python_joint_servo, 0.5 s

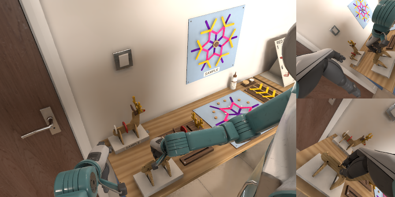R joints 37 0 -59 91 -12 -104 77, 460 -17 126, 2 -4 -100, 90 -43 3, 1, tips 16 39 125, 22 54 126, 4 55 126. L joints 81 65 -85 111 87 -34 -6, 496 197 286, 17 -19 -97, -63 74 -26, 96, tips 15 12 123, 21 -106 124, 4 -106 125. Torso joints 384. Base. Camera 131 407 833, 52 -61 -60, -80 -60 -7
right.servo_j([0.643, -0.003, -1.022, 1.591, -0.204, -1.818, 1.337])
right.gripper.move(0.001)
right.move_thumb(0.016, 0.039, 0.125)
right.move_index(0.022, 0.054, 0.126)
right.move_middle(0.004, 0.055, 0.126)
left.servo_j([1.420, 1.133, -1.483, 1.936, 1.527, -0.594, -0.112])
left.gripper.move(0.096)
left.move_thumb(0.015, 0.012, 0.123)
left.move_index(0.021, -0.106, 0.124)
left.move_middle(0.004, -0.106, 0.125)
torso.move(0.384)
base.move(0.000, 0.000, 0.000)

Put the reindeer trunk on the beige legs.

right.servo_j([0.621, -0.002, -1.029, 1.545, -0.218, -1.762, 1.358])
right.gripper.move(0.000)
right.move_thumb(0.018, 0.054, 0.119)
right.move_index(0.021, 0.043, 0.121)
right.move_middle(0.004, 0.051, 0.124)
